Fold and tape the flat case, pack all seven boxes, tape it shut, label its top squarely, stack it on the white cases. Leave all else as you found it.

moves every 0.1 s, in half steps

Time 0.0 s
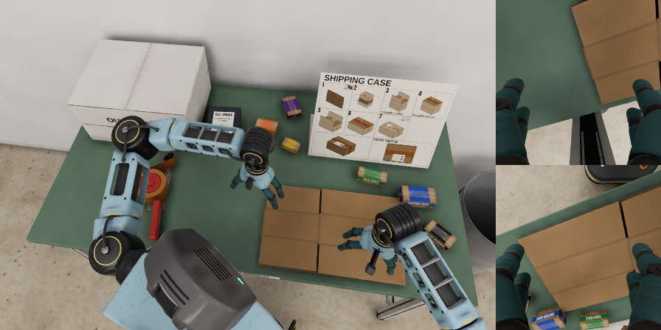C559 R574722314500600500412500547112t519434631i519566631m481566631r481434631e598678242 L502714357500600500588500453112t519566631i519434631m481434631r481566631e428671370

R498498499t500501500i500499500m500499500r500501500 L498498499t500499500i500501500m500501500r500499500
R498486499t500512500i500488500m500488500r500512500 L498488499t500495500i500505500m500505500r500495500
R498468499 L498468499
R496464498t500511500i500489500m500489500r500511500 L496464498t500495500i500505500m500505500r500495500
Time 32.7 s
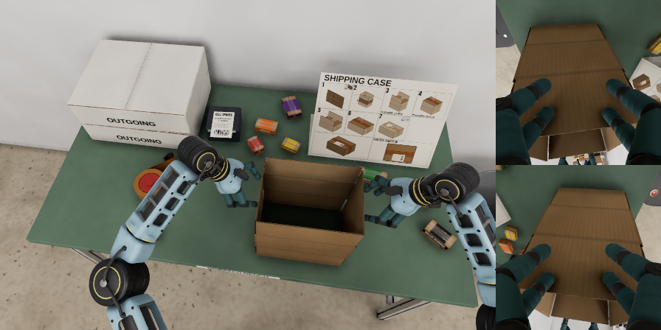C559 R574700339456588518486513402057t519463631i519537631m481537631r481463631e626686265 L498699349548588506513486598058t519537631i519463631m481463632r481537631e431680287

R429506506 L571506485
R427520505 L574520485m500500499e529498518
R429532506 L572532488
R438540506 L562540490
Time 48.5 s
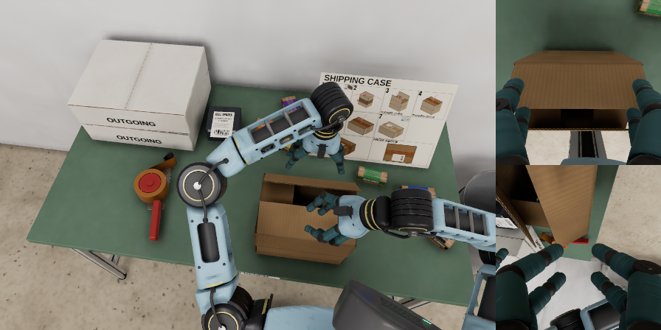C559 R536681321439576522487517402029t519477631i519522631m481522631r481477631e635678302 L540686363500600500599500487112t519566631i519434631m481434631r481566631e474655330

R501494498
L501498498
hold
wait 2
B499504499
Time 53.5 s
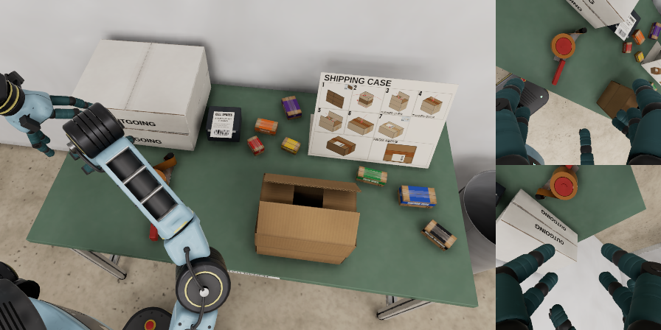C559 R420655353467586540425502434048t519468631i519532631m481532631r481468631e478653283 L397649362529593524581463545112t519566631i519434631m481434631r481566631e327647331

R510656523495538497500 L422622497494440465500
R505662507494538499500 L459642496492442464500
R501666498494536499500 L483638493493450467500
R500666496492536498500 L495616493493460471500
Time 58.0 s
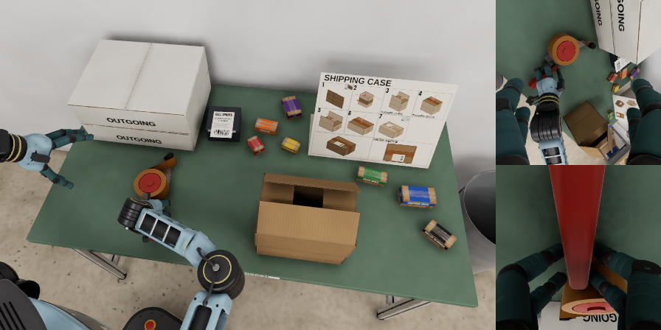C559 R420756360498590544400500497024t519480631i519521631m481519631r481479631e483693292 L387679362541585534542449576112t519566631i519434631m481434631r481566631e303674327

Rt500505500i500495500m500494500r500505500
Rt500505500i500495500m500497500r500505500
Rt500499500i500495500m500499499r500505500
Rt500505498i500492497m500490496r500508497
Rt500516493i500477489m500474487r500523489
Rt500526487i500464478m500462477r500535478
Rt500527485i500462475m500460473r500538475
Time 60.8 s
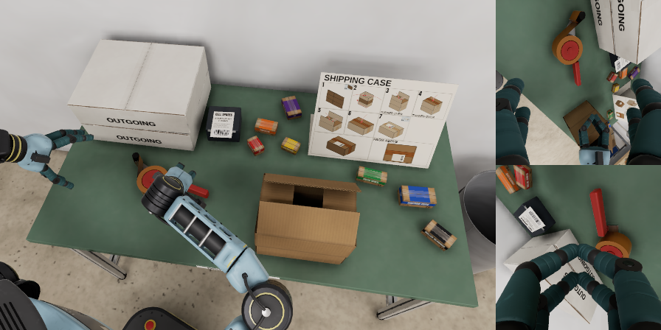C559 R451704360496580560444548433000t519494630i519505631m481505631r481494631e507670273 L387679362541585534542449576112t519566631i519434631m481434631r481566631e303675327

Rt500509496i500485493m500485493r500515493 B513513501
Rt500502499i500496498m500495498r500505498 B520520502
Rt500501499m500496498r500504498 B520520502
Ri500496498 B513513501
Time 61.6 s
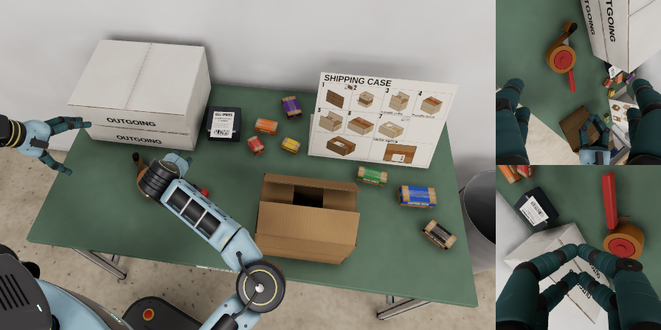C559 R447703370496580560444548433000t519493630i519506631m481506631r481493631e504670285 L384679372541584535541449575112t519566631i519434631m481434631r481566631e300674337

Rm500496497
Rm500496498
hold
Ri500497498
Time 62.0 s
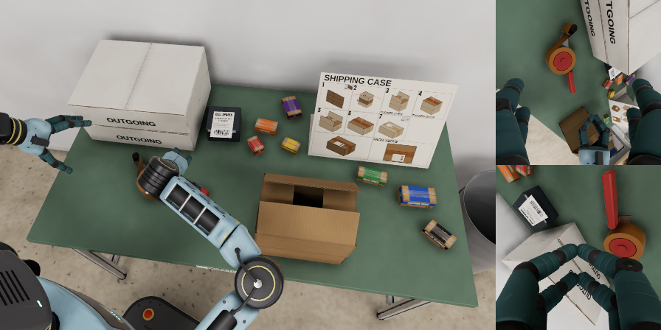C559 R447704371496580560444548432000t519493630i519505631m481506631r481493630e504670285 L384679373541585534541449576112t519566631i519434631m481434631r481566631e300675337

hold
hold
R499506502497498501500
R496540512485490510500t500498500i500500499m500500499r500500499
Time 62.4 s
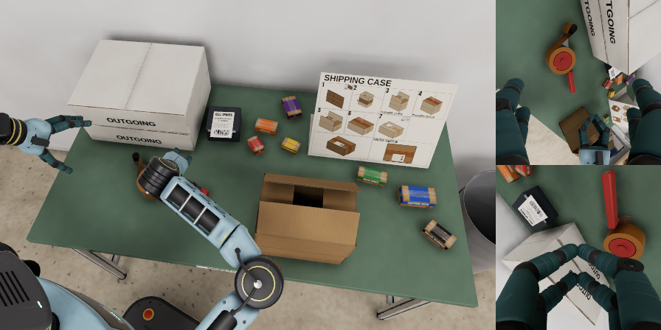C559 R447704371495580559444547432000t519493630i519506630m481506631r481493630e503670285 L384679373541585534541449576112t519566631i519434631m481434631r481566631e300675337

R491578525469478520500t500487501i500513501m500513501r500488501
R490608536458470528500t500476501i500525501m500526501r500476501
R487622543454466532500t500476501i500527501m500527501r500475501
R486626544453466534500t500485500i500519500
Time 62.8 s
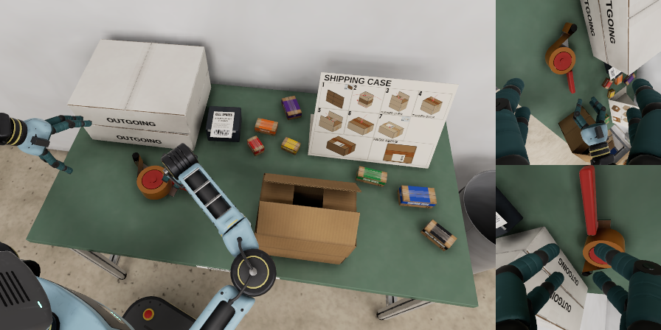C559 R445722377475590537451521415042t519470632i519528632m481528632r481472632e500680291 L384679373541585534541449576112t519566631i519434631m481434631r481566631e300675337

R486622540455466533500m500509499
R489588526469476524500i500503499r500497499
R493550512
hold
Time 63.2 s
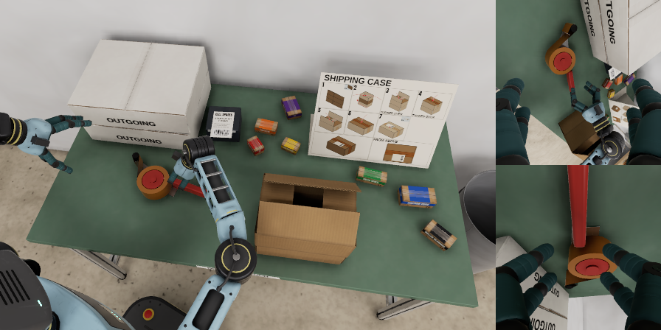C559 R443735381460590517461500408051t519466631i519533631m481534631r481466631e490690299 L384679373541585534541449576112t519566631i519434631m481434631r481566631e300675337

R499504497499498502500t500501500i500499500m500499500r500501500
hold
hold
R501500498
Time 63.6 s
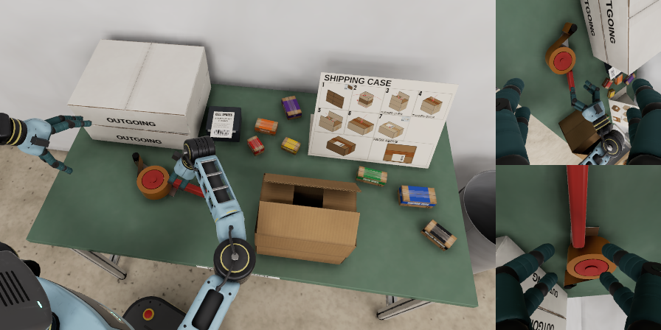C559 R442736381460590516462500407049t519467631i519533631m481533631r481467631e489691299 L384679373541585534541449576112t519566631i519434631m481434631r481566631e300675337

hold
R493520501
R478558507502500501500
R471582507
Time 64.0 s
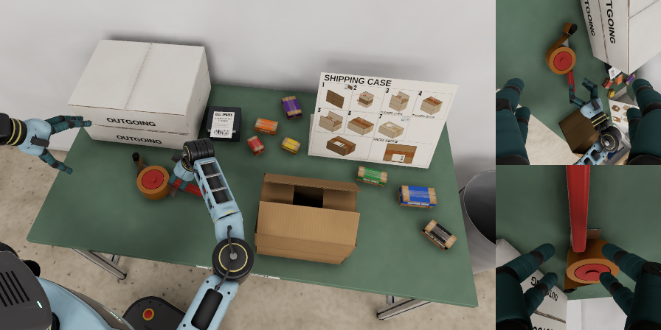C559 R441741382459590516462500407049t519467631i519533631m481533631r481467631e488692300 L384679373541585534541449576112t519566631i519434631m481434631r481566631e300675337

R474586507
R485576503
R492568498
R496552498
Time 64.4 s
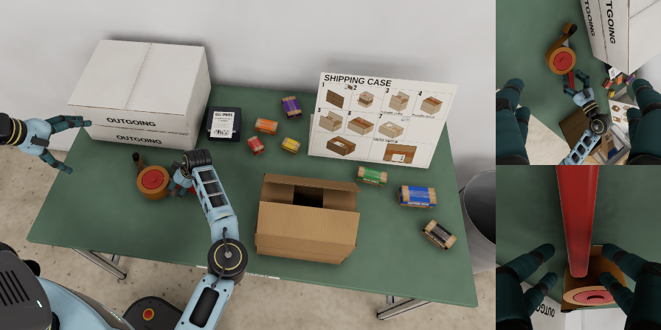C559 R438753383459590517462500407049t519467631i519533631m481533631r481467631e485698301 L384679373541585534541449576112t519566631i519434631m481434631r481566631e300675337

R499532497
hold
hold
hold
Rt500505499i500495500m500495500r500505500
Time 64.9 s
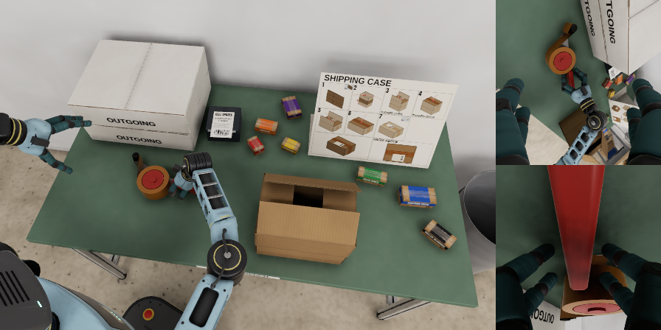C559 R438756383459590517462500407049t519467631i519533631m481533631r481467631e484700301 L384679373541585534541449576112t519566631i519434631m481434631r481566631e300675337

hold
Rt500505500m500495500r500505500
Rt500504500i500495500m500495500r500505500
Rt500504500i500496500m500495500r500505500
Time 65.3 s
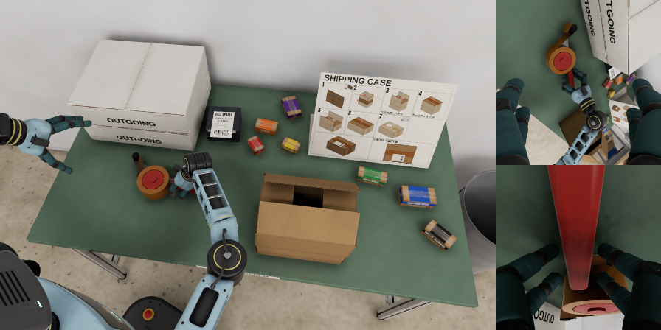C559 R438756383459590517462500407039t519473631i519528631m481528631r481472631e484700301 L384679373541585534541449576112t519566631i519434631m481434631r481566631e300675337

Rt500505500i500495500m500495500r500505500
Rt500505500i500496500m500495500r500505500
Rt500504500i500496500m500495500r500505500
Rt500505500i500496500m500495500r500505500
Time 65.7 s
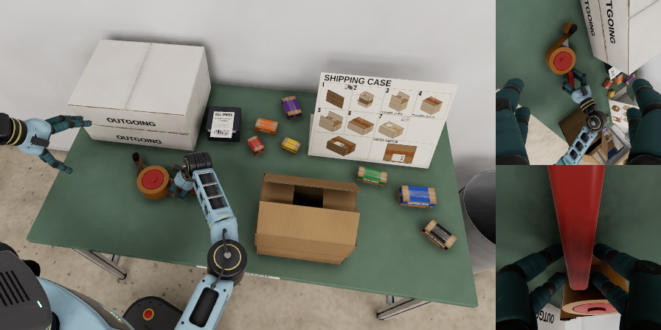C559 R438756383459590517462500407028t519479631i519523631m481522631r481478631e484700301 L384679373541585534541449576112t519566631i519434631m481434631r481566631e300675337

Rt500504500i500496500m500495500r500505500
Rt500504500i500496500m500495500r500505500
Rt500504500i500496500m500495500r500505500
Rt499500500i500496500m500499500r500501500
Rt500501500i500499500m500498499r500501500
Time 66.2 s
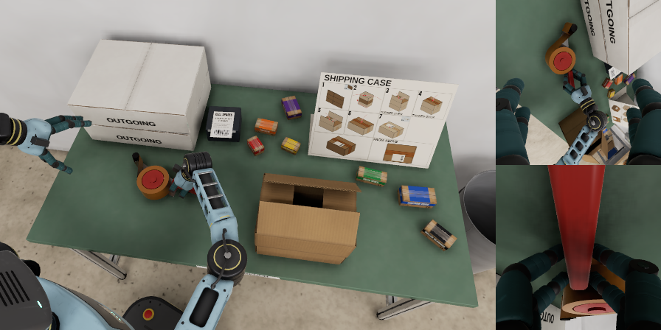C559 R438756383459590517462500407017t519484631i519517631m481517631r481484631e484700301 L384679373541585534541449576112t519566631i519434631m481434631r481566631e300675337

Rt500511496i500485494m500482493r500517493
Rt500521490i500470485m500468483r500532483
Rt500527485i500462476m500460474r500540474
hold
R502496496
R502486496i500463476
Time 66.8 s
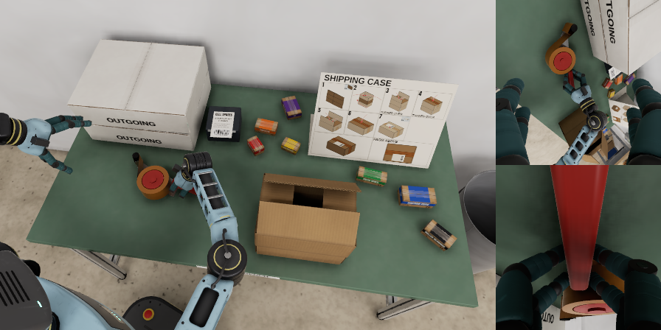C559 R438756383459590517462500407015t519485630i519517630m481516631r481485631e484701301 L384679373541585534541449576112t519566631i519434631m481434631r481566631e300675337

R501472498m500460474
R501450498
R501428498
R500412496
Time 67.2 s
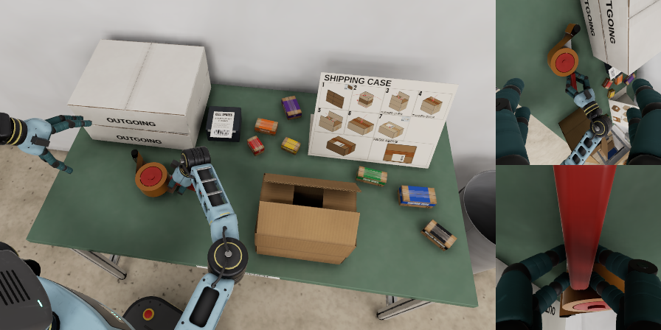C559 R438749383460590517462501407015t519486629i519517630m481517631r481485631e485697301 L384679373541585534541449576112t519566631i519434631m481434631r481566631e300675337

R500410496
R500432496t500524488m500460473r500537475
hold
hold
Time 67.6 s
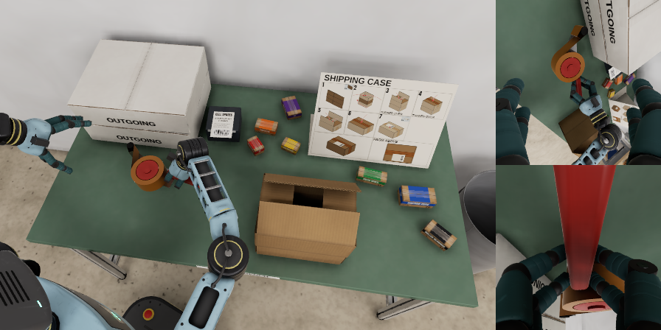C559 R438739383460590517462501407015t519486630i519517630m481517631r481485631e485692301 L384679373541585534541449576112t519566631i519434631m481434631r481566631e300675337

hold
hold
R513454493517484498500
R527414492531470494500
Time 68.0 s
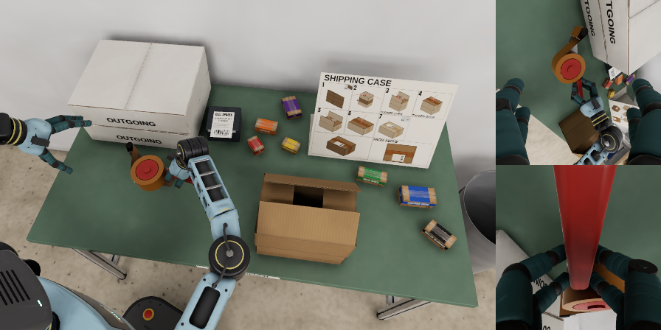C559 R439736383461590519466505406015t519486630i519517630m481517631r481485631e486692301 L384679373541585534541449576112t519566631i519434631m481434631r481566631e300675337

R549386488542460488500
R567382484546456486500
R583388480548456482500
R592392481547456480500
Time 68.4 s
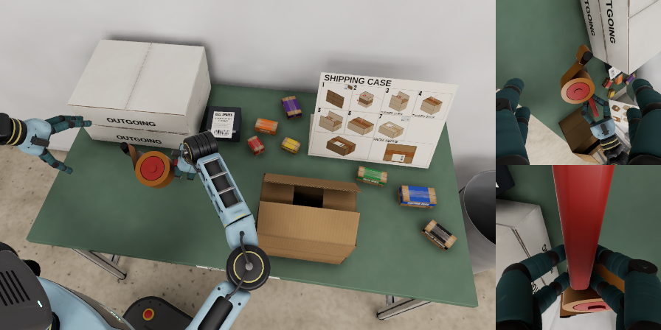C559 R449718381463587533491531406015t519485630i519517630m481517631r481486631e497685294 L384679373541584534541449576112t519566631i519434631m481434631r481566631e300675337

R596396481546456477500
R599398480545456474500
R599398480544458473500
R599400480543460471500
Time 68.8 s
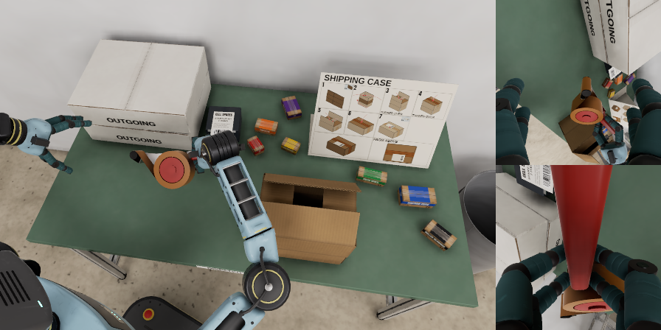C559 R465702379467582546519553418015t519485630i519517630m481517631r481486631e506680286 L384679373541585534541449576112t519566631i519434631m481434631r481566631e299675337

R599400480544460469500
R599400480543460466500
R600400478541462465500
R600400478540464462500
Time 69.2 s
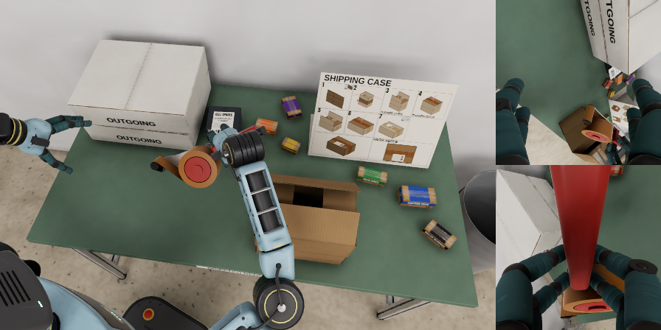C559 R482686377471576558547564440015t519485630i519517630m481517631r481486631e511677278 L384679373541585534541449576112t519566631i519434631m481434631r481566631e299675337

R599400480539464460500
R599400480540466458500
R597402479539466457500
R597402479538468454500
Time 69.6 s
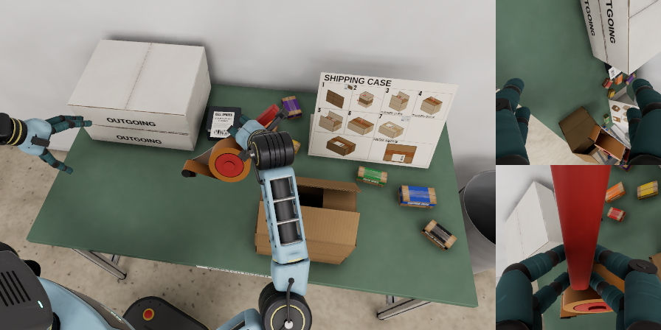C559 R498670374476568569572560466015t518485630i519517630m481517631r481486631e514674272 L384679373541585534541449576112t519566631i519434631m481434631r481566631e299675337

R597400479537470452500t500523488i500462475
R596400481537472452500
R596400481536474449500
R596402481534474448500m500459472
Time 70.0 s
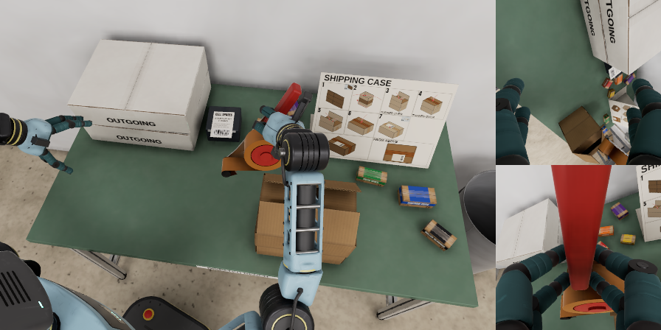C559 R514654372482559578590542490015t518485630i519517630m481517631r481486631e514670270 L384679373541585534541449576112t519566631i519434631m481434631r481566631e300675337

R596402481533476445500
R596400481533478445500
R596400481533480443500
R591406482530482443500
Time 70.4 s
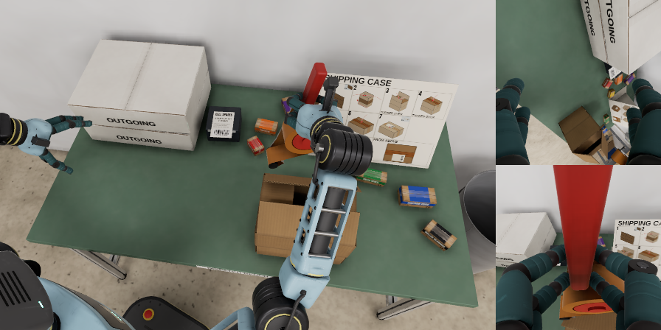C559 R530638369487549586599513508015t518485630i519517630m481517631r481485631e511663270 L384679373541585534541449576112t519566631i519434631m481434631r481566631e300675337

R564432486521488459500
hold
R510482494506500489500
R502492496
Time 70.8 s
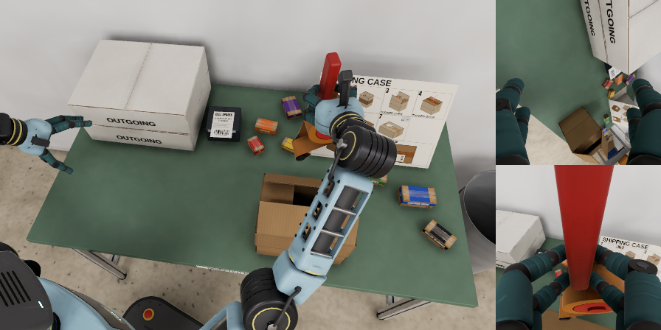C559 R537632368490544589599498512015t518485630i519517630m481517631r481485631e506656273 L384679373541585534541449576112t519566631i519434631m481434631r481566631e300675337

hold
hold
R497498496501500498500 B503498495
B511490482
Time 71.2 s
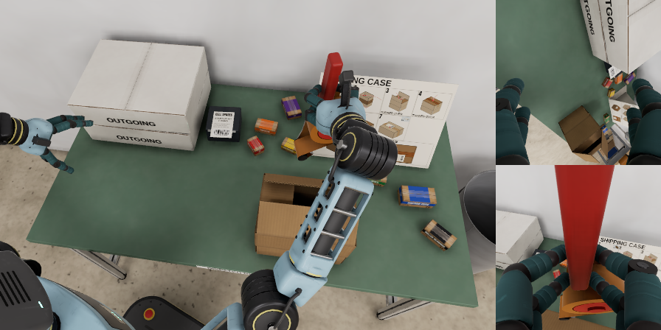C559 R538631367492544589599497510015t518485630i519517630m481517631r481485631e507656272 L386679373542584534542449575112t519566631i519434631m481434631r481566631e300675338

B521480465
B528472450
B532468442
B533468443
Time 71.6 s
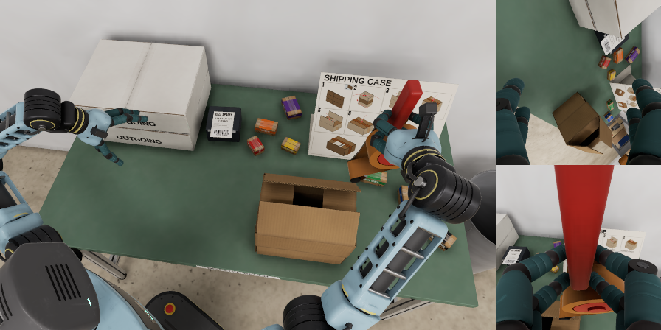C559 R574632349505544590600498495015t518485630i519517630m481517631r481485631e524657261 L423679378546585527553450568112t519566631i519434631m481434631r481566631e329674355

B529473451
B520481465
Rt500522489 B509491483
hold
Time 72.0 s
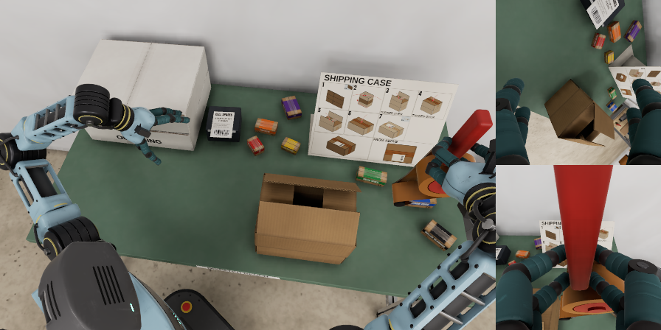C559 R591632335513544589599498486015t518485630i519517630m481517631r481485631e536657250 L444679378548585523559450563112t519566631i519434631m481434631r481566631e352675365

hold
hold
hold
hold
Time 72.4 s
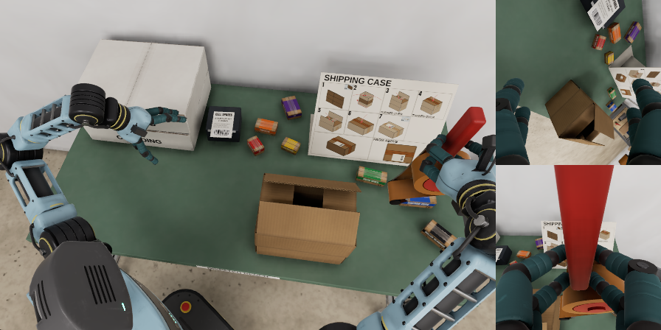C559 R589632336513544589599498487015t518485630i519517630m481517631r481485631e536657251 L442679378548585523559449563112t519566631i519434631m481434631r481566631e352675365

hold
hold
hold
hold
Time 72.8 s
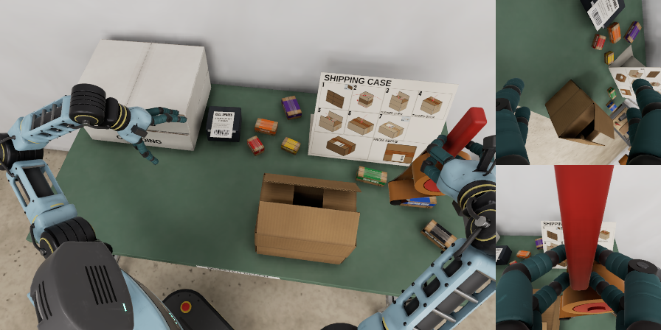C559 R589631336513544589599497487015t518485630i519517630m481517631r481485631e536657251 L442679378548585523559449563112t519566631i519434631m481434631r481566631e352675365

hold
R499544497 L542504481490492493500t500497500i500504500m500503500r500496500
R495588497501500498500 L580508463480486487500t500488500i500512500m500512500r500488500
R495628497 L616510448473480483500i500512500
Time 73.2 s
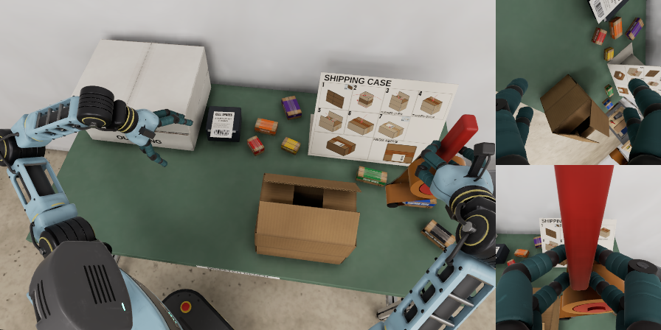C559 R589639336514544589599497486015t518485630i519517630m481517631r481485631e540663247 L450680375551584520554451569101t519558632i519441631m481441632r481560632e354672366

R494636494 L630512442467480480500t500490499i500511499m500510499r500489499
R491606495 L633514441466478480500t500490499i500511499m500510499r500490499e578442519
R490564497 L630514442465478481500t500498500i500504500m500504500r500496500e585444515
R490528497 L627514443465478481500t500487501i500521501m500520501r500480501e591448512
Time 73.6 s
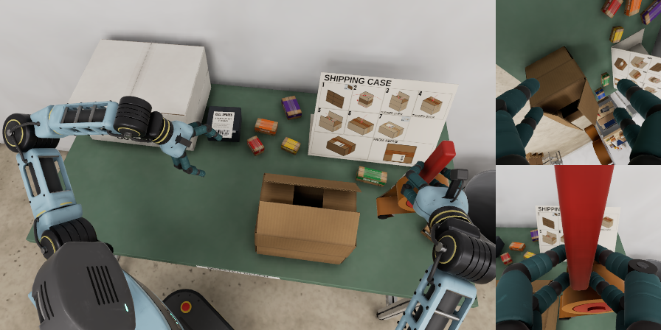C559 R589656336514543589599497486015t518485630i519517630m481517631r481485631e546677236 L472682366556582511540461583082t519549631i519451631m481450631r481550631e367663369

Rt501522490i499462474m499459471r499537474 L629512444465478481500t500496501i500506501m500505501r500494501e596456510
L632514443462480482500t500485499i500521499m500520499r500479499e600462508
L633514441462480482500t500503499i500494499m500495499r500505499
L633514441461480484500
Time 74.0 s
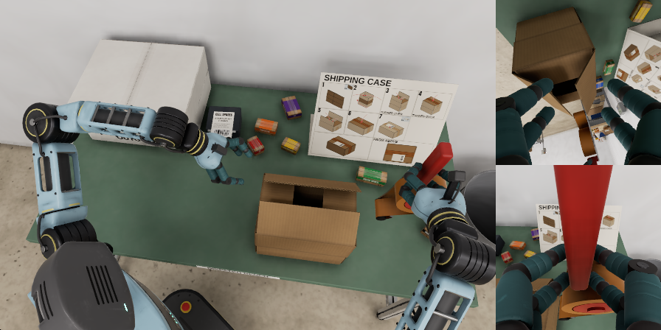C559 R589657336513544589599497486015t519485630i519516630m481516631r481485631e546677235 L493685357562579501527477593062t519541631i519463631m481462632r481538632e383655370

L630514442461480484500t500507500
L630512442460480486500
L624512445462482487500
L589508459473488490500
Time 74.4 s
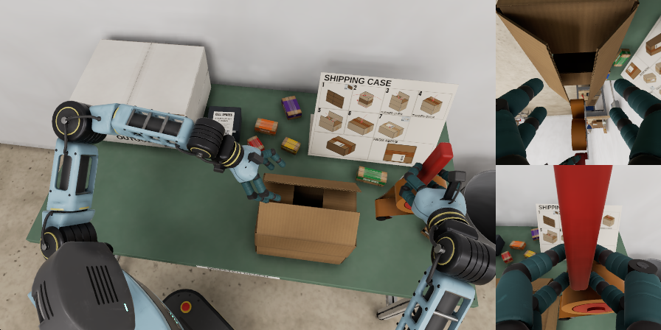C559 R589657336513544589599497486015t519485630i519516630m481516631r481485631e546677235 L515687348567574492516496599075t519546631i519455631m481454631r481546631e401653369

L549504476486492493500
hold
hold
L496498498499500497500
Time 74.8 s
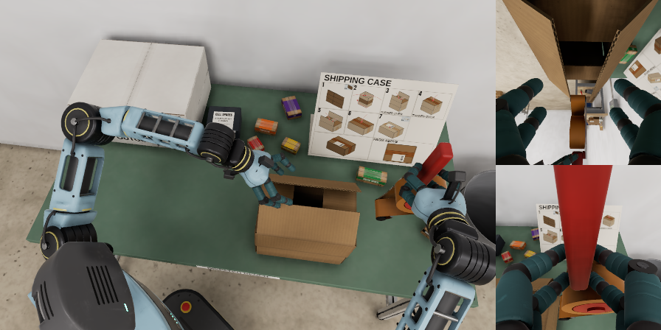C559 R589656336513544589599497487015t519485630i519516630m481516631r481485631e546677235 L519687346568572491513500599075t519546631i519455631m481454631r481546631e406653368

hold
L498500499
hold
R493496501
R491496500
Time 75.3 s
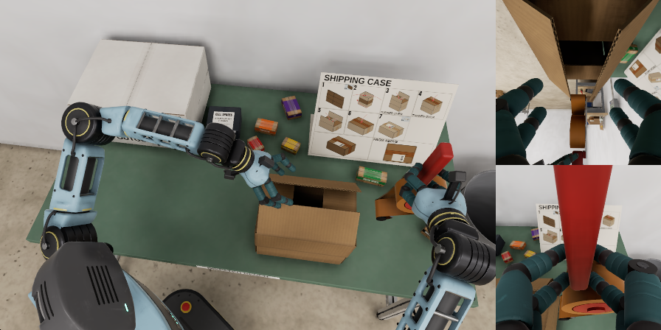C559 R589657336513544589599497487015t519485630i519516630m481516631r481485631e546677235 L519687346569572490514500599075t519546631i519455631m481454631r481546631e406654368

hold
hold
hold
R489526503 L495528502
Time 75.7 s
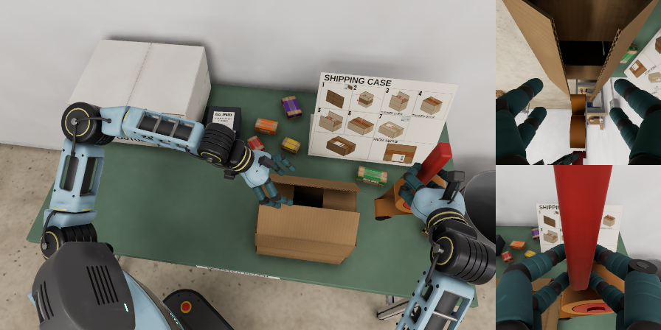C559 R588657336513544589599497487015t519485630i519516630m481516631r481485631e546678235 L519687346569572490514500599075t519546631i519455631m481454631r481546631e406654368

R485558508 L493560505
R479584509 L493586505
R478594507 L496594503e503520511
R474584502 L496588500
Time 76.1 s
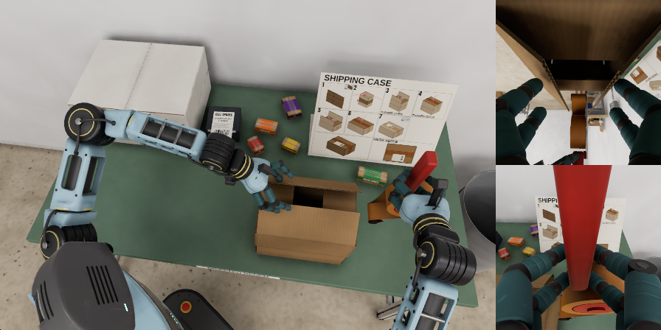C559 R586668337514544589599497486015t519485630i519516630m481516631r481485631e547684230 L519699347569572491514500599075t519546631i519454631m481454631r481546631e406657370

R469570499 L495576497
R464556499 L494560499
R461544502 L496548500
R447528506
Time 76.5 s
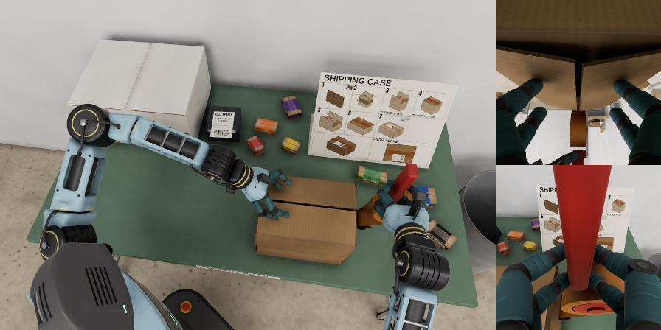C559 R581679337514543589599497486015t519485630i519516630m481516631r481485631e547689225 L518708346569571491514500599074t518545631i519455631m481454631r481546631e407658371

R433514507498498499500
R430504508
R435498507 Lt501502500
R454480505t500525488i500466477m500460472 Li500498501
